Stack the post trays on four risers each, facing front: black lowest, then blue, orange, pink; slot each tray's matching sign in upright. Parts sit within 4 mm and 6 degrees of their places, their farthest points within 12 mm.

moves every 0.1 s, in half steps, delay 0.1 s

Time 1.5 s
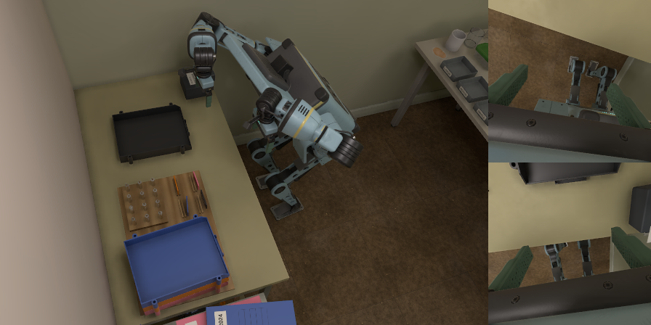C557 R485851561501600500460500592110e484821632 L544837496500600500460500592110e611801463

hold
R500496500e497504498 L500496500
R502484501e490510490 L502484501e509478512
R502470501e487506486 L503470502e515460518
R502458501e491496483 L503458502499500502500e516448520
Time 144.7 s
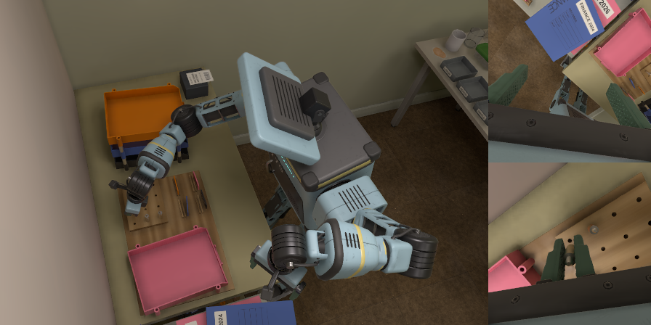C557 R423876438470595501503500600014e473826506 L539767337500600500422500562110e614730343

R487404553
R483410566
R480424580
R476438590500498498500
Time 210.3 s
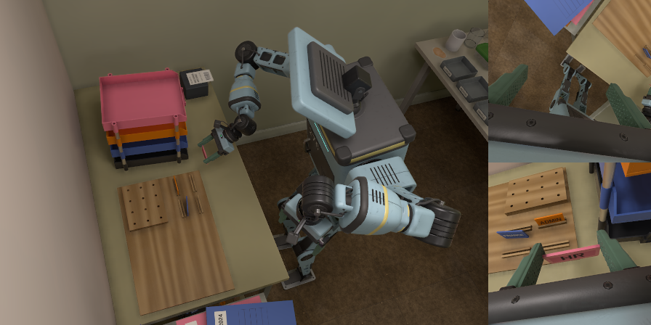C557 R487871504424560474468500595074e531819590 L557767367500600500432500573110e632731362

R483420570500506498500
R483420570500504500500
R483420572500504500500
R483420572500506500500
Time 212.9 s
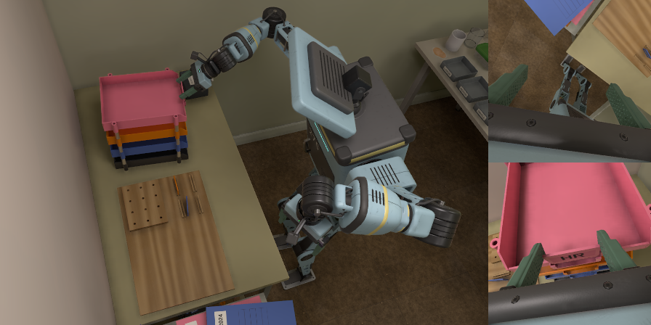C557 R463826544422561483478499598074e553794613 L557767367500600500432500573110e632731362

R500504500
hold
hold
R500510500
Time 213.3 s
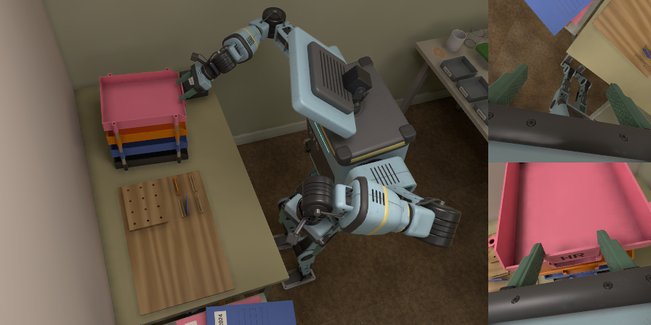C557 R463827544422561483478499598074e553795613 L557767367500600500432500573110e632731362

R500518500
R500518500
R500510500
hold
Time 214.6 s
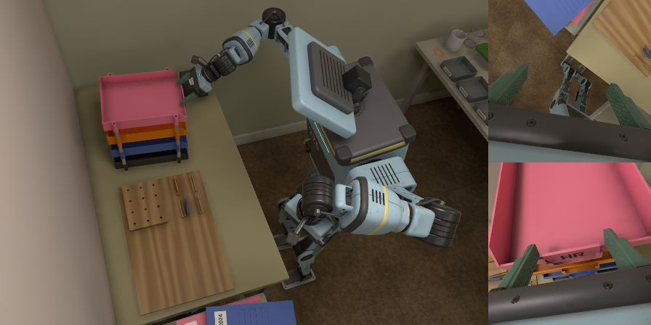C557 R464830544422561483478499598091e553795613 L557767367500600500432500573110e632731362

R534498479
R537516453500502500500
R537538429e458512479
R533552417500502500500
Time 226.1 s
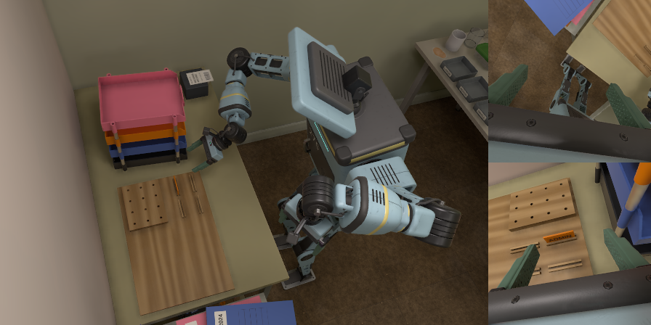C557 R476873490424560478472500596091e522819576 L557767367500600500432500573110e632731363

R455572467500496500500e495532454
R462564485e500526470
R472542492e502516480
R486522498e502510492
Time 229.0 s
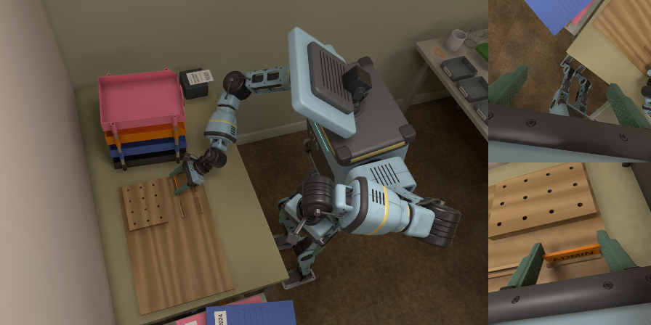C557 R459896479423560477470500596074e520831559 L557767367500600500432500573110e632731363

R544470509e498484526
R576478521e509494538
R592486529500502500500e517504544
R591484537e521504546
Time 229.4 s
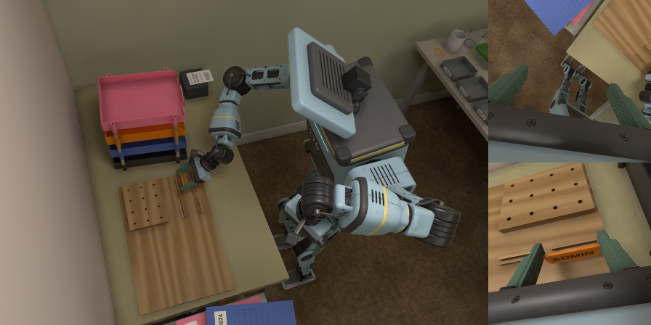C557 R469891481424560477470500596074e521828564 L557767367500600500432500573110e632731362

R573472557500504500500e523490562
R549456577e525472578
R523444590500502500500e529454588
R503438594500504500500e535444589
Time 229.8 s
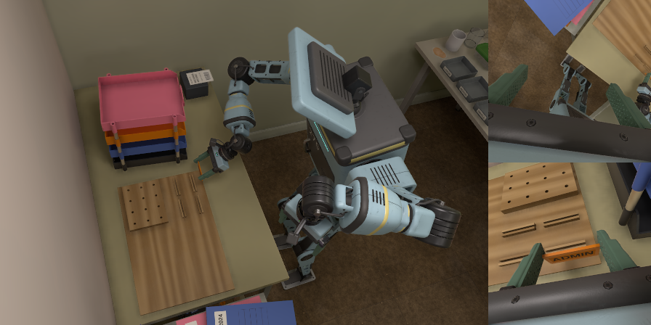C557 R485884493423560478472500596074e526826577 L557767367500600500432500573110e632731362

R489432592e541438587
R485434592500504498500e547436583
R481434592e557438579
R477432590500502500500e563438573
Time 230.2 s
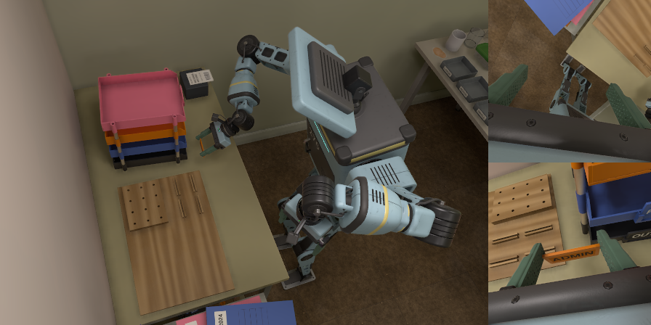C557 R484870513423561480475500597074e534813596 L557767367500600500432500573110e632731362

R475432590500502500500
R471434588500504500500
R463434585
R455438579500502500500
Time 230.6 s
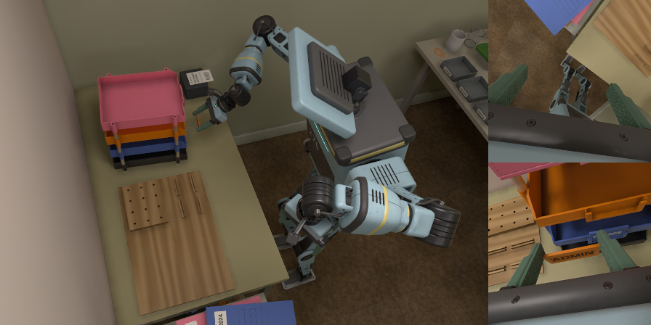C557 R479855532423561481477500597074e549801611 L557767367500600500432500573110e632731362

R447452557500502500500
R442468531
R448486509
R460494497
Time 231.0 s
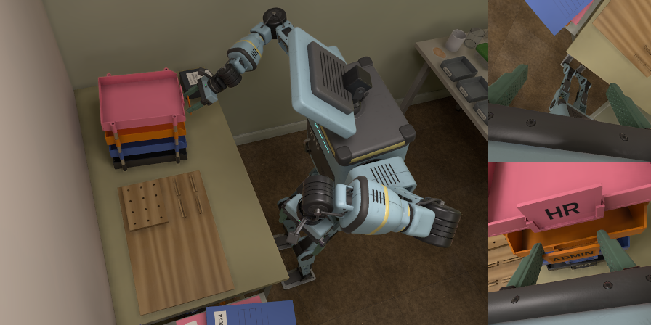C557 R468845545423561482478500597074e555796614 L557767367500600500432500573110e632731362

R480500494
hold
hold
hold
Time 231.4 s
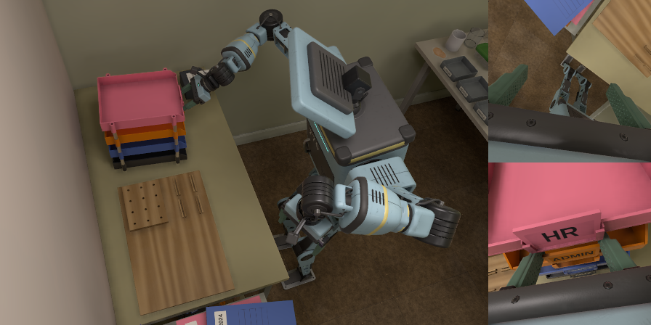C557 R463844544422561482478500598074e552797613 L557767367500600500432500573110e632731362

hold
hold
hold
R500500498
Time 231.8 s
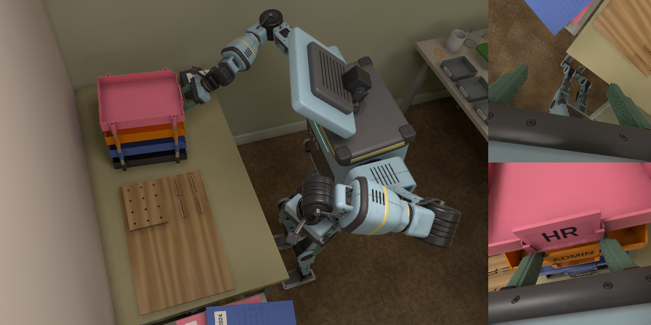C557 R463844544422561482478500598074e552797613 L557767367500600500432500573110e632731362

hold
hold
R498504498
R494508496
R496514498
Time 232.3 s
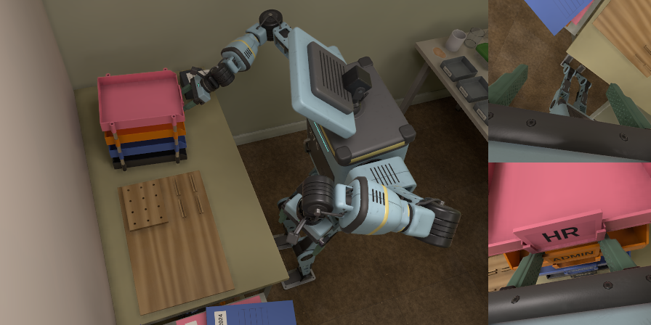C557 R463845544422560482478500597074e552797613 L557767367500600500432500573110e632731362

R498518500500502500500
R498518502
R500514502
R500508500
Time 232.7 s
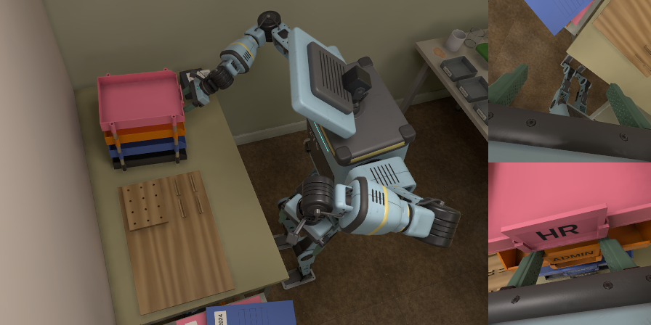C557 R462848544422560483478500598074e551798612 L557767367500600500432500573110e632731362

hold
R500500500
hold
hold
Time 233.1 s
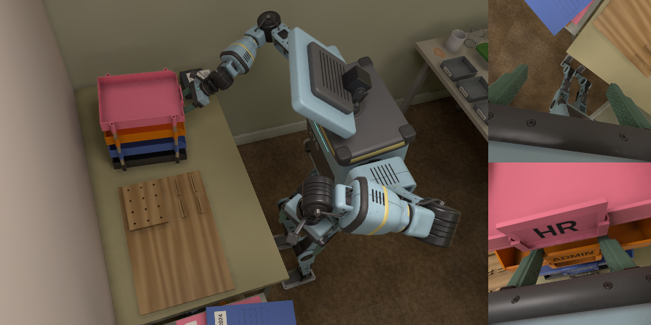C557 R462849544422561483478500598074e551798612 L557767367500600500432500573110e632731362

R500506500
R500516500
R500518500
R500514500
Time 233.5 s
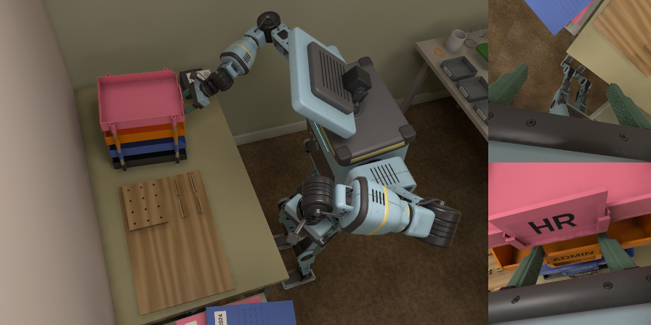C557 R462851544422561483478500598074e550799612 L557767367500600500432500573110e632731362

R500508500
hold
hold
R500502500500500500517
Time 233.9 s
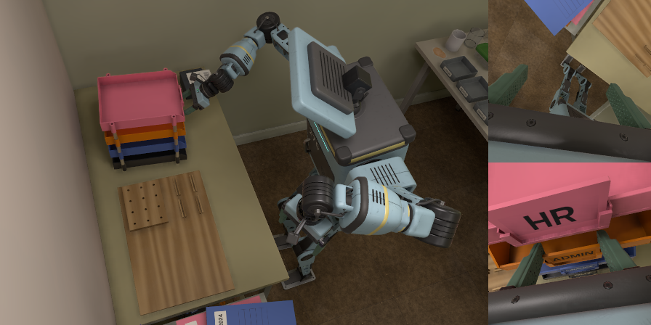C557 R462852544422560483478500598074e550799611 L557767367500600500432500573110e632731363

hold
hold
hold
R502498500
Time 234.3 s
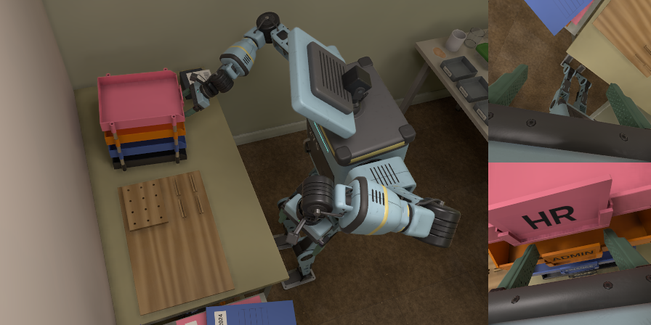C557 R462853544422560483478500598091e550799611 L557767367500600500432500573110e632731362

R510492502
R520484508
R530476522
R539470537
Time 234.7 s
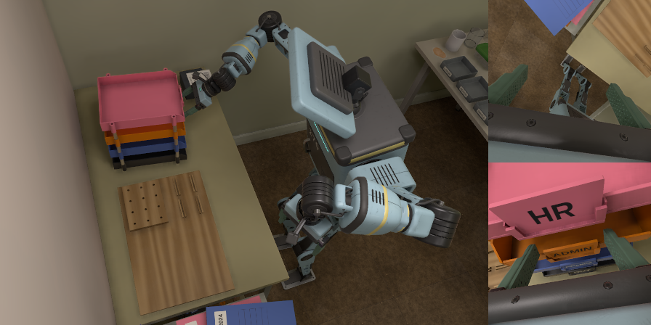C557 R465850545422560483478499598091e552798613 L557767367500600500432500573110e632731362

R541468555
R539468569
R535472575
R529476572e580482521
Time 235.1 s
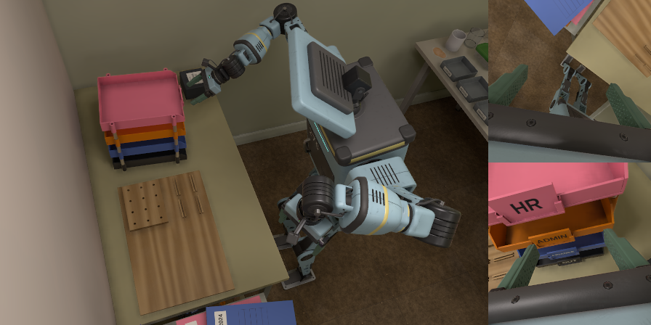C557 R474843557422560483478499598091e566793619 L557767367500600500432500573110e632731362

R521484554
R513488534
R504496516
hold
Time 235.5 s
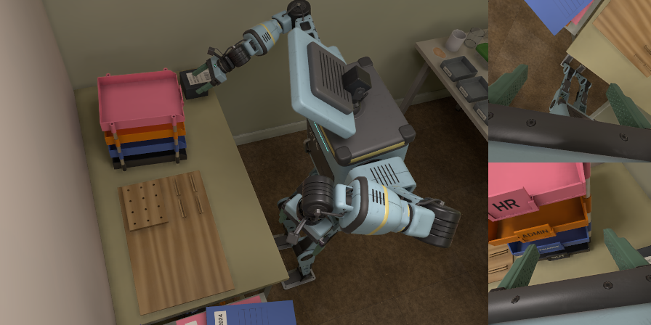C557 R478840568422560483478499598091e580790622 L557767367500600500432500573110e632731362

hold
R500500500
hold
hold
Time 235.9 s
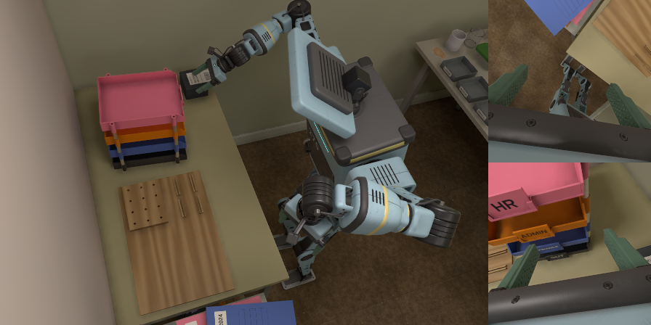C557 R478840568422560483478499598091e580790622 L557767367500600500432500573110e632731362

hold
hold
hold
hold
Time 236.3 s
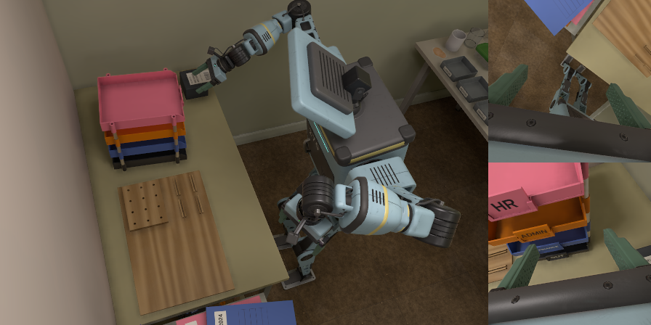C557 R478840568422560483478499598091e580789622 L557767367500600500432500573110e632731362

hold
hold
hold
hold
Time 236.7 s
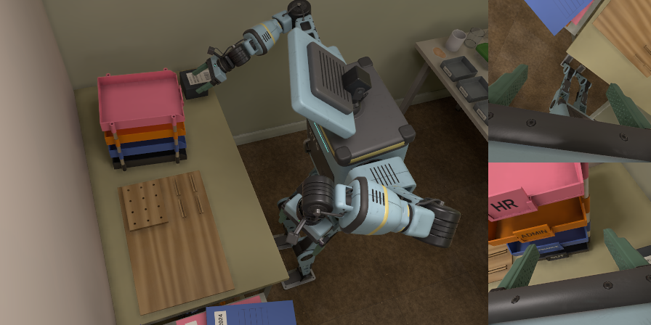C557 R478840568422560483478499598091e580789622 L557767367500600500432500573110e632731362

hold
hold
hold
hold
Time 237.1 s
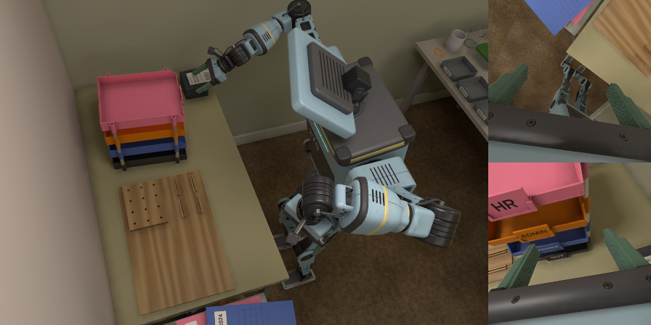C557 R478840568422560483478499598091e580789622 L557767367500600500432500573110e632731362

hold
hold
hold
hold
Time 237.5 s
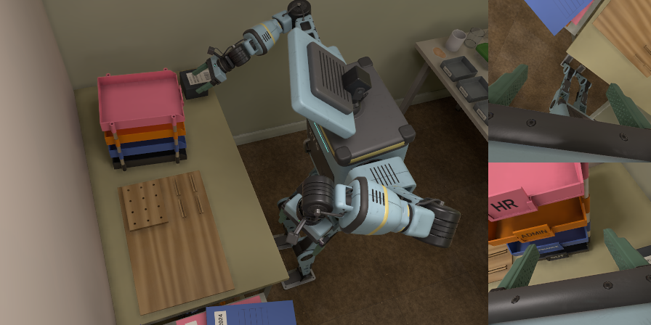C557 R478840568422560483478499598091e580789622 L557767367500600500432500573110e632731362

hold
hold
hold
hold
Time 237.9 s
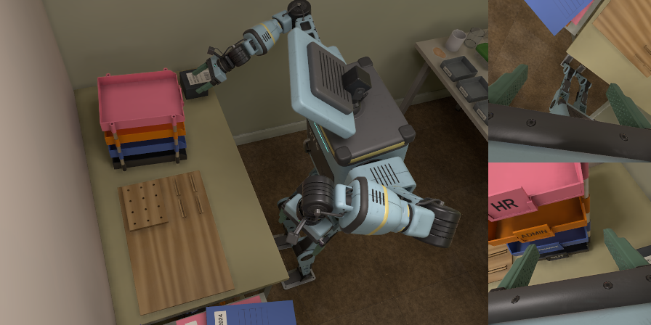C557 R478840568422560483478499598091e580789622 L557767367500600500432500573110e632731362

hold
hold
hold
hold
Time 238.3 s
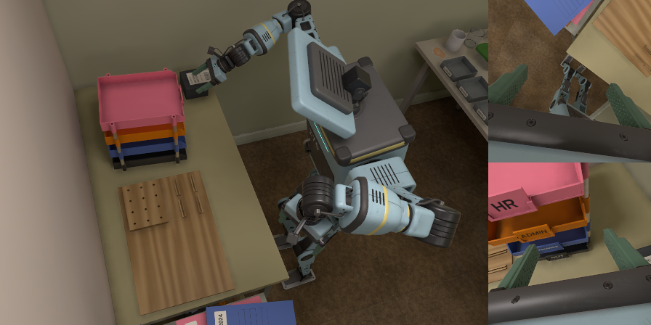C557 R478840568422560483478499598091e580789622 L557767367500600500432500573110e632731362

done
